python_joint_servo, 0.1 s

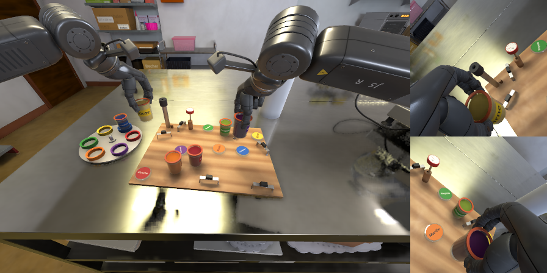R joints 128 35 -91 105 -99 87 -109, 523 -106 184, -1 0 -100, 100 -2 -1, 41, tips 15 19 124, 24 75 125, 6 76 125, -9 41 57, -21 41 52. L joints 133 44 -104 88 95 -68 31, 596 206 194, -1 0 -100, -97 26 1, 42, tips 15 -19 124, 24 -76 125, 6 -76 125, -10 -41 57, -22 -41 52. Torso joints 176. Base. Head 0 30. Camera 173 1 416, 76 0 -65, 0 -100 0
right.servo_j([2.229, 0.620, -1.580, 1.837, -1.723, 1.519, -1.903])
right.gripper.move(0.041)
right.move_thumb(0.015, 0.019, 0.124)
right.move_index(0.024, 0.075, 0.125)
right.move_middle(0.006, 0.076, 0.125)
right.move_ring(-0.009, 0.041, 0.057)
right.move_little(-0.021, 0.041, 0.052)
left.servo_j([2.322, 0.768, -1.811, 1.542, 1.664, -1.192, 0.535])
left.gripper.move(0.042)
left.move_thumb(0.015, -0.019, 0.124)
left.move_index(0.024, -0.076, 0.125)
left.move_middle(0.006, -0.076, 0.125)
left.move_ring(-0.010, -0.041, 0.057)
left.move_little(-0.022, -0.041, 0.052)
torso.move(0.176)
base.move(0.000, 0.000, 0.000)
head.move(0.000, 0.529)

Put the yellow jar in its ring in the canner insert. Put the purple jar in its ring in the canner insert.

right.servo_j([2.238, 0.596, -1.570, 1.804, -1.715, 1.521, -1.929])
right.gripper.move(0.027)
right.move_thumb(0.017, 0.039, 0.120)
right.move_index(0.023, 0.064, 0.123)
right.move_middle(0.006, 0.064, 0.122)
right.move_ring(-0.010, 0.042, 0.057)
left.servo_j([2.326, 0.767, -1.814, 1.541, 1.666, -1.190, 0.536])
left.gripper.move(0.027)
left.move_thumb(0.017, -0.039, 0.120)
left.move_index(0.023, -0.065, 0.123)
left.move_middle(0.006, -0.065, 0.122)
left.move_ring(-0.010, -0.042, 0.056)
left.move_little(-0.021, -0.041, 0.052)
head.move(0.001, 0.528)
